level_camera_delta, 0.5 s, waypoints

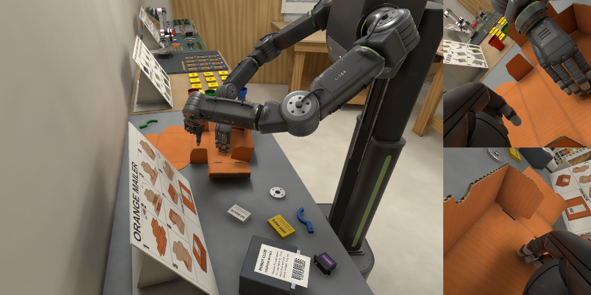R 18 649 971, -1 100 -1, -9 -1 -100, 81, tips 13 -10 103, 18 89 104, 3 90 105, -11 90 102, -24 88 86. L -87 553 857, -6 100 1, 15 2 -99, 22, tips 13 -16 105, 13 -63 105, 6 -36 63, -8 -34 55, -18 -33 50. Base. Camera 1463, 0 57 82, 100 1 0

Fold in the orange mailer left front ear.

R501512501505500498500t500500500i500500500m500506501r500500500l501500500 L483511497497511499499t500500499i500501500m500500499r500500499l500500500
